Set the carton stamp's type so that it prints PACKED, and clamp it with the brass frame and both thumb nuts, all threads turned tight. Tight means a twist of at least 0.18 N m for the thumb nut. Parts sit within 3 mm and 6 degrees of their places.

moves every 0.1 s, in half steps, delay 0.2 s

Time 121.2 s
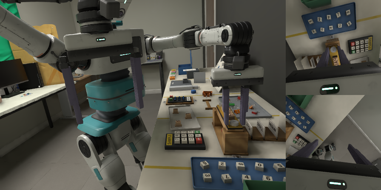C517 R478540343500600500408500461128e404465353 L565573377500600500400500504034e556505452

L500500500500384502500
L500500500500384502500e498500496
L500500500500384500500
L500500500500384500500e500492502
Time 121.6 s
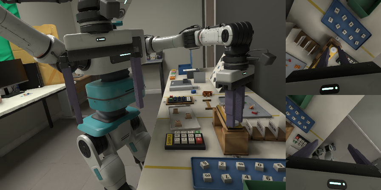C517 R478540343500600500408500461128e404465353 L565572377500600500433500426034e556505451

L500500500500384500500
L500498500500384500500
L498500500500384500500
L500502502500384500500
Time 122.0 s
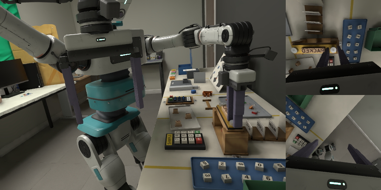C517 R478540343500600500408500461128e404465353 L565572377500600500514500401034e555504451

L500500500500384500500e500494504
L500500500498384500500
L500500500498392500479
L502502500500436500500
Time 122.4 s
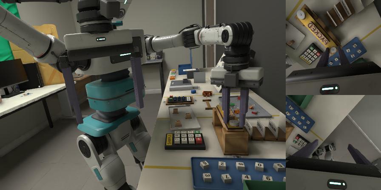C517 R478540343500600500408500461128e404464353 L565572377500600500590500457034e555503451

L500500500500488500500
L498500500500548500500
L500500500500594500500e500496500
L500500498500612500500
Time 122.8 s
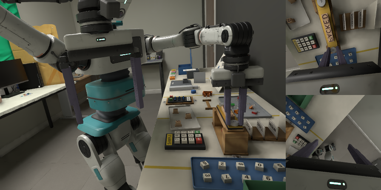C517 R478540343500600500408500461128e404465353 L565573377500600500587500451024e556504452

L500500500500614500500
L498500500500614500500
L500500500500616500500e500500498
L500500500500616500500
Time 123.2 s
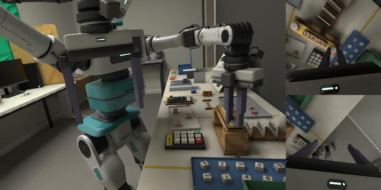C517 R478540343500600500408500461128e404465353 L565573377500600500519500402024e556505452

L500500500500616500500
L500500500500614500500
L500500500500614500500e498494498
L500500500500616500500
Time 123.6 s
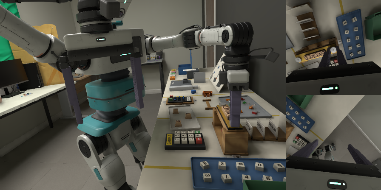C517 R478540343500600500408500461128e404464352 L565573377500600500437500422024e556505451

L500500502500616500500
L500500502500614498500
L500500502500614498500
L500500502500616500500e500498498
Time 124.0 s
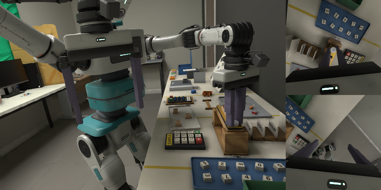C517 R478540343500600500408500461128e404465353 L565573377500600500401500487024e556505452

L500500500500616500500
L500500500500616498500
L500500500500614498500
L502500500500614498500e500496502
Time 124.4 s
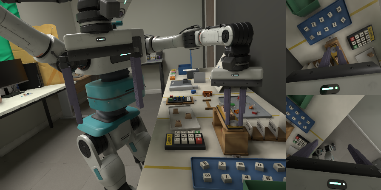C517 R478540343500600500408500461128e404464353 L565573377500600500426500567024e556506451

L502500500500616500500
L502500500500616500500
L502500500500614500500
L500500500500614500500e500494502
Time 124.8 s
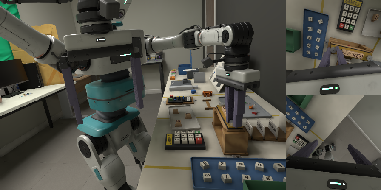C517 R478540343500600500408500461128e404465353 L565573377500600500514500599024e555506451

L500500500500616500500
L500500500500616500500
L500500500500608500510
L500500498500570500500
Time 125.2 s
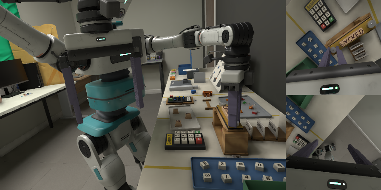C517 R478540343500600500408500461128e404465353 L565573377500600500578500562024e556506451

L500500498500528500500
hold
hold
hold
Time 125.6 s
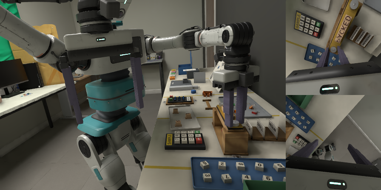C517 R478540343500600500408500461128e404465353 L565573377500600500594500534034e555506451

hold
L500500500500454500500
L500498500500406500500e500492502
L500500502500390500500
L500500500500388500500
L500500500500388500500
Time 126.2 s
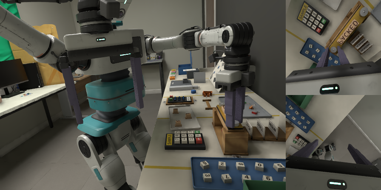C517 R478540343500600500408500461128e404465353 L565573377500600500570500571034e555505451

L500500500500388500500
L500500500500388500500e500494500
L500500500500388500500
L500500500500388500500
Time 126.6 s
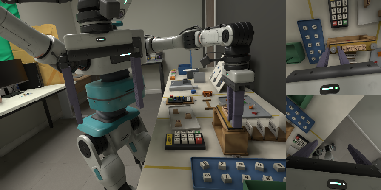C517 R478540343500600500408500461128e404465353 L565573377500600500493500600034e556506451

L498502500500388500500
L500500500500388500500e500498500
L500500500500390500500
L500498500500390500500
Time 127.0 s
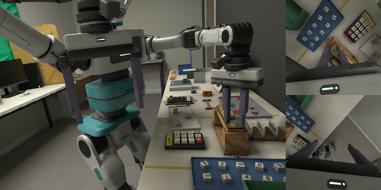C517 R478540343500600500408500461128e404464353 L565573377500600500415500552034e556505451

L500500500500388500500e498494498
L500500500500388500500
L500500500500388500500
L500500502500388502500
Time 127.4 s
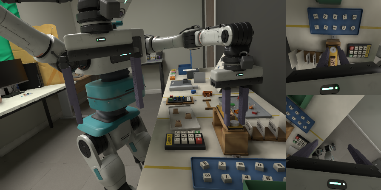C517 R478540343500600500408500461128e404465352 L565573377501600500404500471034e555505451

L500500500500396502479e500496502
L500500500500438500500
L500500500500488500500
L500500500500546500500
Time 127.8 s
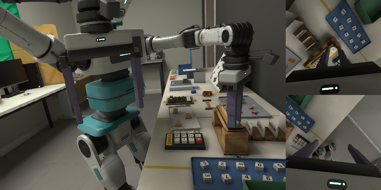C517 R478540343500600500408500461128e404464352 L565573377500600500443500418034e555504451

L500500500500590500500
L500500500500608500500
L500500500500610500500e500496502
L500500500500610500500
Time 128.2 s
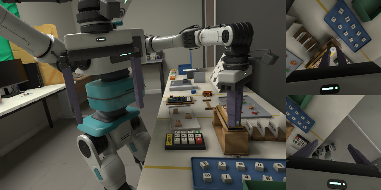C517 R478540343500600500408500461128e404464352 L565573377500600500414500449024e556505451

L500500500500610500500
L498500500500610500500
L498500500500612500500
L498500500500612500500e500496502
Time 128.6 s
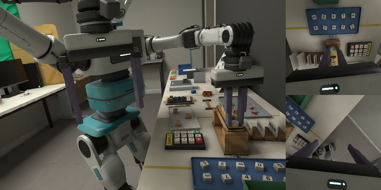C517 R478540343500600500408500461128e404465353 L565573377500600500404500529024e555506451

L500500500500610500500
L500500500500610500500
L500500500500610500500
L500500500500610500500e500496502
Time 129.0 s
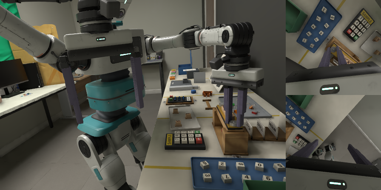C517 R478540343500600500408500461128e404465353 L565573377500600500457500590024e555506451

L500500500500612500500
L500500500500612500500
L500500500500610500500
L500500500500612500500
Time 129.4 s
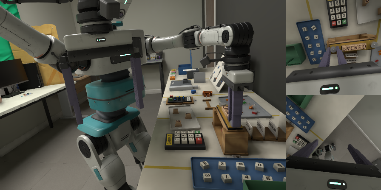C517 R478540343500600500408500461128e404465353 L565573377500600500538500592024e555506451

L500500502500606500510e502494500
L500500500500568500509
L500500500500528500500
hold
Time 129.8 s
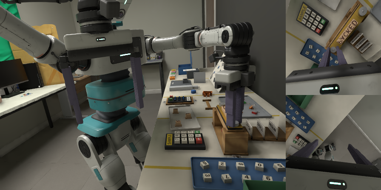C517 R478540343500600500408500461128e404464353 L565573377500600500593500537025e555505451

hold
hold
hold
hold
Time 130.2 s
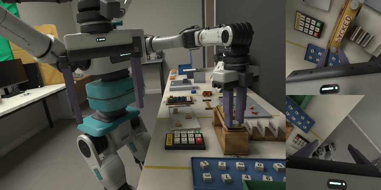C517 R478540343500600500408500461128e404464352 L565573377500600500594500534034e555505451

L502474500
L502446500
L500416500
L498398500
L498406500
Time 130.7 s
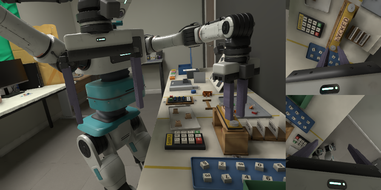C517 R478540343500600500408500461128e404464353 L565559377500600500594500534034e555500451

L498432500
L500464500
hold
hold
